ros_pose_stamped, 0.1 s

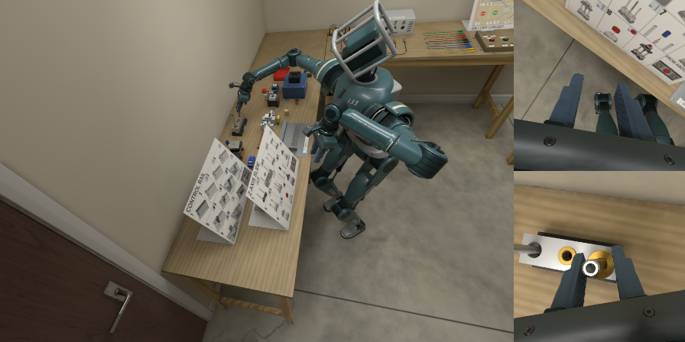R 506 -535 939, 49 -11 -87, -21 -98 0, 28. L 381 217 1160, 30 -6 -95, -19 -98 0, 35. Base. Camera 717 807 1912, -11 -64 -76, -92 35 -16
right_pose: {position: {x: 0.5062, y: -0.5354, z: 0.9394}, orientation: {x: 0.960, y: -0.104, z: 0.257, w: 0.030}}
right_gripper: {position: 0.0283}
left_pose: {position: {x: 0.3810, y: 0.2169, z: 1.1597}, orientation: {x: 0.983, y: -0.094, z: 0.155, w: 0.016}}
left_gripper: {position: 0.0350}
base: {forward: 0.0000, left: 0.0000, turn_left: 0.000}

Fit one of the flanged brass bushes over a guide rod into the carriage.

right_pose: {position: {x: 0.5063, y: -0.5355, z: 0.9227}, orientation: {x: 0.961, y: -0.104, z: 0.256, w: 0.031}}
right_gripper: {position: 0.0000}
left_pose: {position: {x: 0.3809, y: 0.2167, z: 1.1597}, orientation: {x: 0.983, y: -0.094, z: 0.155, w: 0.016}}
base: {forward: -0.0001, left: 0.0001, turn_left: 0.000}
